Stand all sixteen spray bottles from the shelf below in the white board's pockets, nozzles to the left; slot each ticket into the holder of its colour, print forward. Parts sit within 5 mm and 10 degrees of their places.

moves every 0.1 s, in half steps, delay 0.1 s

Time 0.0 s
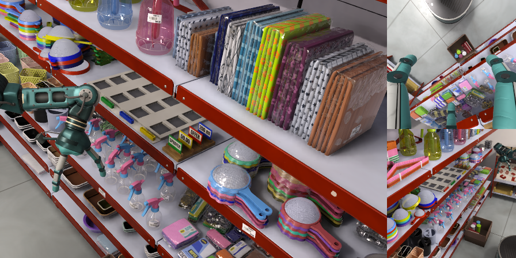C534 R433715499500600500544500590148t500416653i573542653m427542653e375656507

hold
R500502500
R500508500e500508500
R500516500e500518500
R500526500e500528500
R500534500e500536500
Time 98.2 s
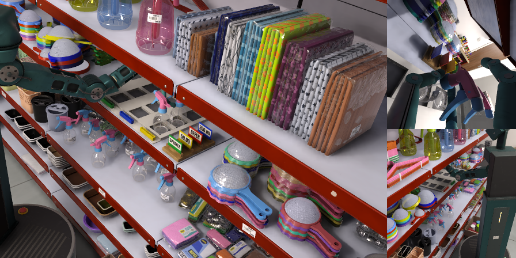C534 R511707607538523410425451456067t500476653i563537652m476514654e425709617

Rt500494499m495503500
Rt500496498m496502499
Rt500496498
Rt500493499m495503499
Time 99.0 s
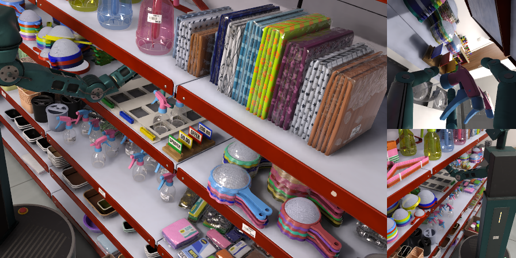C534 R511707607538524410425451456084t500460653i563537652m467519653e425709617

Rt500499500
hold
R500500500
hold
R499498502
R484486515503496499500
R466472530503490499500
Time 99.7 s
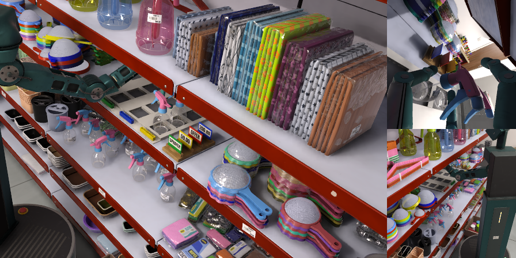C534 R510706608538524411425451455086t500460653i563537652m465520652e424709617

R444460542503484499500
R430452544501482498500
R418456523501482498500
R412470493499484497500
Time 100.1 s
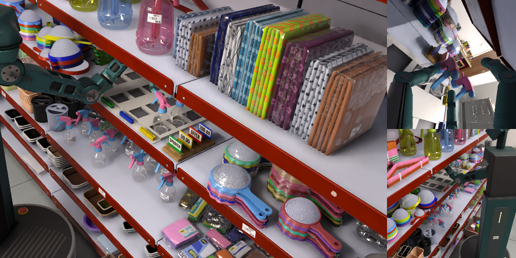C534 R497697616550525417431453445086t500459653i563537652m465520652e417716621

R410486461497486496500
R411500437495488497500
R417512420495490497500
R427524412493490497500
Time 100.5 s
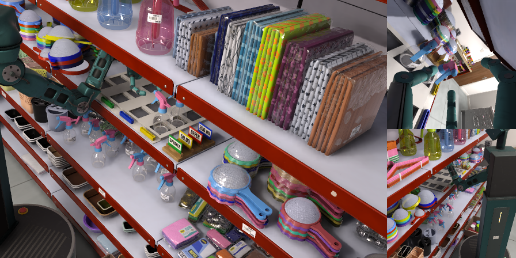C534 R479697606559522423437453438086t500459653i563537652m465520652e407731615

R441536405492492494500
R452546401492494494500
R464556400491494496500
R473562405491492496500
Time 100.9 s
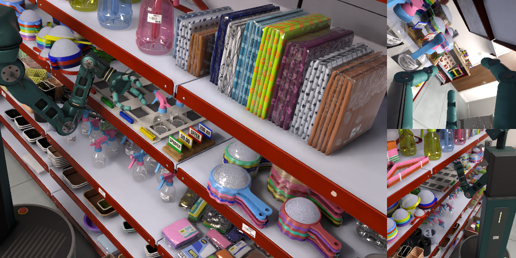C534 R469705586565515426439452437086t500459653i563537652m465520652e395746599

R478568407491492496500
R480574413491490496500
R483582421493486497500
R485588435494480499500
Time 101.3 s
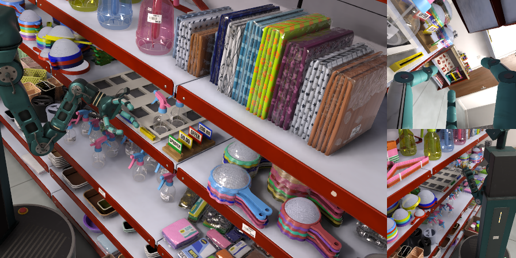C534 R465720568572509431443450435087t500459653i563537652m465520652e374756579

R487588463498474504500
R492588489503468508500
R496584509506464510500
R499580521506464512500
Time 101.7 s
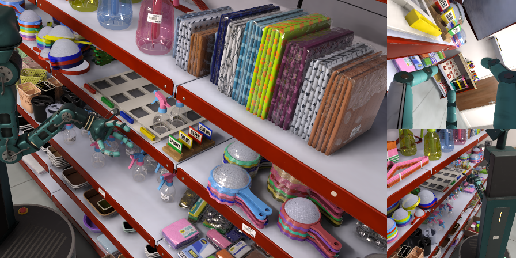C534 R463738564584513448461449424087t500459653i563537652m465520652e352757572

R498578528506462512500
R499578530506462512500
R496576531506462512500
R494576535504460511500
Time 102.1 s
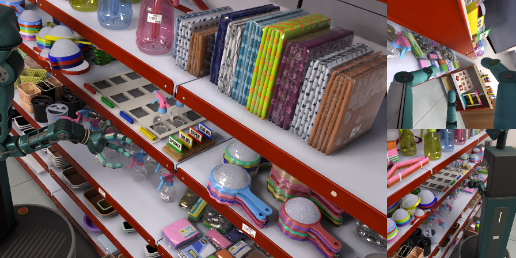C534 R463755571593522472486449415087t500459653i563537652m465520652e344756574

R492574536503460508500
R493570539502460505500
R493564541500460504500
R496560545501458503500
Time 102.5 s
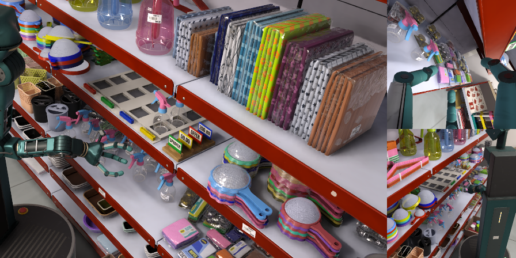C534 R461770580597526499513450414087t500459653i563537652m465520652e344755577

R498554546502458501500
R500548547500460500500
R500546547500460500500
R501546545500460500500
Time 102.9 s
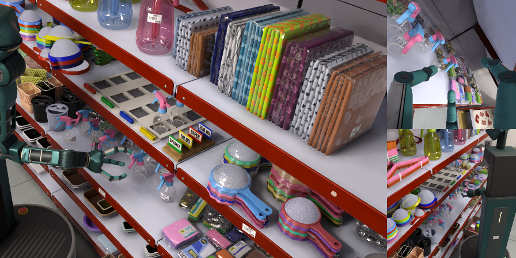C534 R461780590593526527537451421087t500459653i563537652m465520652e350756576

R502546543500460500500
R502544543500460500500
R500544542502460501500
R498542541502460501500
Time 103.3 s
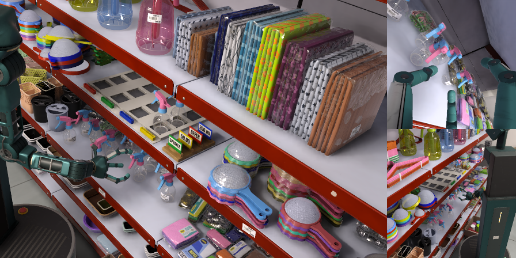C534 R461790600581525552557451434087t500459653i563537652m465520652e360757574

R500538538502464501500
R500534531500468500500
R501528525500476500500
R500518518502482501500
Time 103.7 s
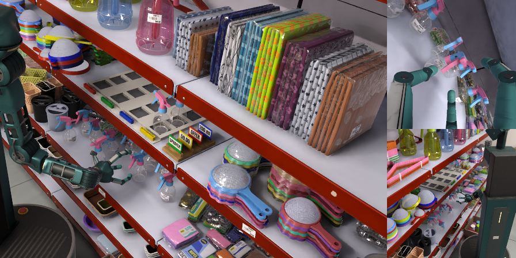C534 R460797607568524570571451448087t500459653i563537652m465520652e371757571

R499508511500490500500
R498502504500496500500
R500500500
hold
R504500502
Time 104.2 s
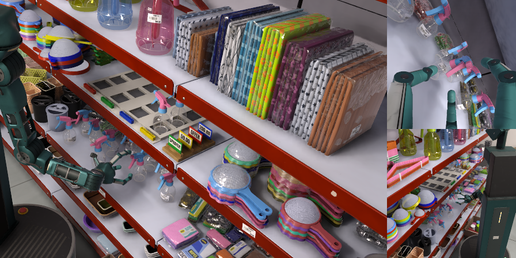C534 R460798608564524573573452452087t500459653i563537652m465520652e374756571

R515500516
R529500532
R541500544500498500500
R547500549
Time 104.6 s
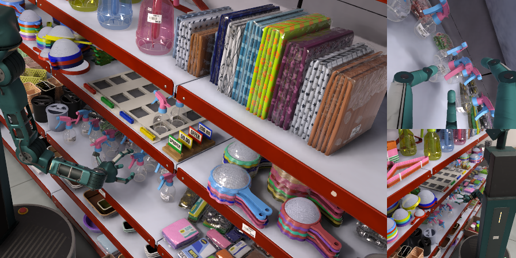C534 R464798613564524573573452452087t500459653i563537652m465520652e379755571

R545500546
R536500540
R528500529
R519500520
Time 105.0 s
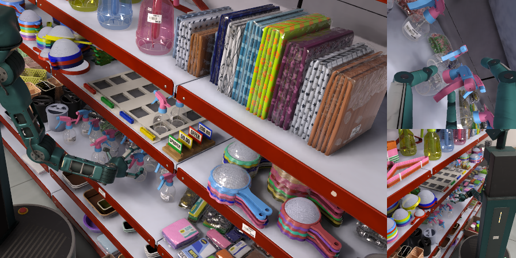C534 R473798622564524573573452452087t500459653i563537652m465520652e387753573

R511500510
hold
hold
hold
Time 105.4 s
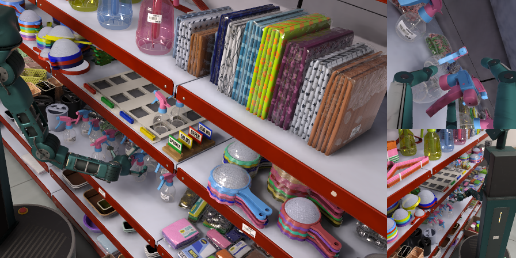C534 R475798624564524573573452452087t500459653i563537652m465520652e389753573

Rt500507500m503498501
hold
Rt500507500m503498501
Rt500507500m503498501
Rt500507500m504498501
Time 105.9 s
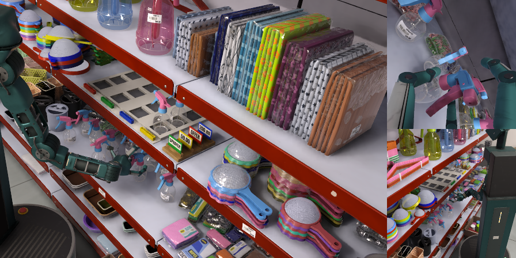C534 R475798624564524573573452452078t500468653i563537652m468518653e389753573

Rt500507500m504498501
Rt500504500m505497500
Rm506497500
Rm506497499
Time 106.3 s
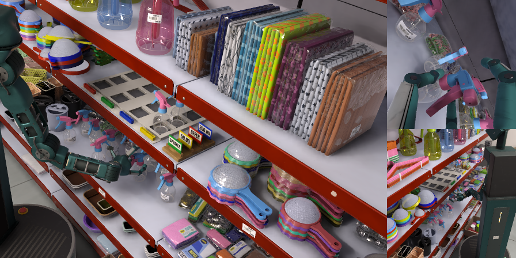C534 R475798624564524573573452452070t500474653i563537652m473515654e389753573

Rm506497499
Rm506497499
Rm506497499
Rt500501499m506497499
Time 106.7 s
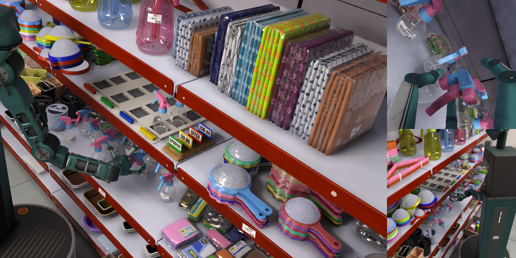C534 R475798624564524573573452452067t500474653i563537652m477513654e389753573

Rt500502499m506497499
R497494492500506500500t500504498
R494486480497516501500t500505498
R488478465497526501500t500506498m505497498
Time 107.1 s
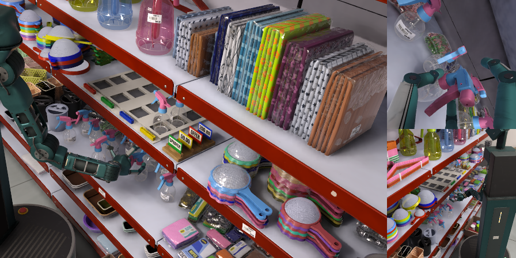C534 R474797622567525570571452449067t500474652i563537652m478513654e385754573

R484470455499534502500
R481466447500538500500
R482464445500538500500
R481464447500540500500
